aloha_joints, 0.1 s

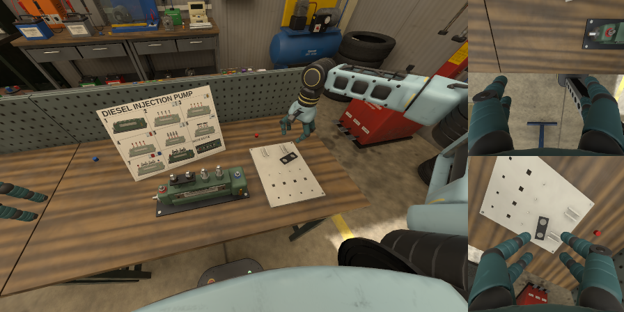R joints 110 60 -114 91 100 -83 -5, 505 -337 180, 0 1 -100, 83 55 0, 43, tips 19 -30 131, 19 30 131, -19 30 131, -19 -30 131. L joints 118 97 -89 124 -76 116 -59, 316 397 306, 0 0 -100, 0 -100 0, 112, tips 19 66 131, 19 -66 131, -19 -66 131, -19 66 131. Torso joints 783. Base. Head -13 52. Camera 127 -16 596, 60 -14 -78, -22 -98 0
[2.068, 1.689, -1.558, 2.167, -1.318, 2.019, -1.035, 1.00, 0.019, 0.066, 0.131, 0.019, -0.066, 0.131, -0.019, -0.066, 0.131, -0.019, 0.066, 0.131, 1.914, 1.042, -1.993, 1.588, 1.750, -1.445, -0.086, 0.39, 0.019, -0.030, 0.131, 0.019, 0.030, 0.131, -0.019, 0.030, 0.131, -0.019, -0.030, 0.131, 0.783, 0.000, 0.000, 0.000, -0.221, 0.900]

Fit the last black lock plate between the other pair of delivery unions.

[2.068, 1.689, -1.559, 2.168, -1.319, 2.018, -1.035, 1.00, 0.019, 0.066, 0.131, 0.019, -0.066, 0.131, -0.019, -0.066, 0.131, -0.019, 0.066, 0.131, 1.871, 1.062, -2.060, 1.543, 1.722, -1.350, 0.011, 0.39, 0.019, -0.030, 0.131, 0.019, 0.030, 0.131, -0.019, 0.030, 0.131, -0.019, -0.030, 0.131, 0.783, 0.000, 0.000, 0.000, -0.221, 0.900]
